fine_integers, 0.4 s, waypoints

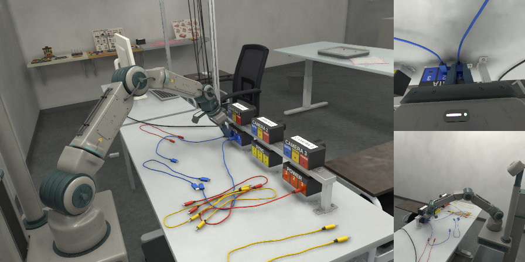R 698 312 49, 42 -1 -91, 0 100 -2, 15. Base. Camera 166 -804 609, 30 87 -40, 93 -37 -9
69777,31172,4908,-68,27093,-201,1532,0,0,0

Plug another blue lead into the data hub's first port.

69735,31184,4868,-25,26820,-122,31,46,0,-13
